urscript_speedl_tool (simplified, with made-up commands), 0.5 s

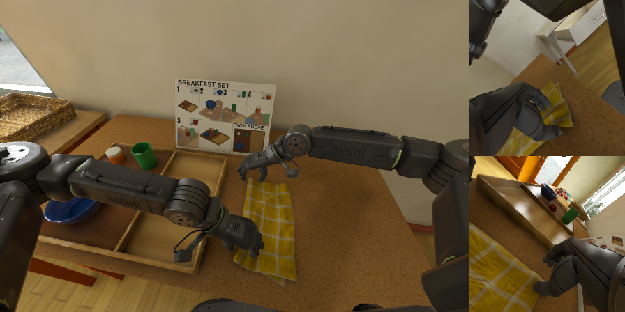R 59 454 341, -5 100 0, -98 -5 17, 37, tips 13 15 105, 17 64 105, 4 64 105, -10 64 102, -23 66 92. L 18 454 127, 5 100 -1, -98 5 18, 36, tips 12 -15 105, 18 -63 105, 3 -64 105, -10 -64 102, -23 -66 92. Base. Camera 505, 0 71 70, 100 0 0

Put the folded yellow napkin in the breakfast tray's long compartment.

right: speedl(in_tool([0.000, 0.002, -0.001, 0.00, 0.01, 0.00]), a=5)
right: rq_move(139)
right: set_thumb([0.000, 0.000, 0.000])
right: set_index([0.000, 0.000, 0.000])
right: set_middle([0.000, 0.000, 0.000])
right: set_ring([0.000, 0.000, 0.000])
right: set_little([0.000, 0.000, 0.000])
left: speedl(in_tool([0.000, 0.004, -0.001, 0.00, 0.00, 0.00]), a=5)
left: rq_move(139)
left: set_thumb([0.000, 0.000, 0.000])
left: set_index([0.000, 0.000, 0.000])
left: set_middle([0.000, 0.000, 0.000])
left: set_ring([0.000, 0.000, 0.000])
left: set_little([0.000, 0.000, 0.000])
set_base([0.000, 0.000, 0.000])
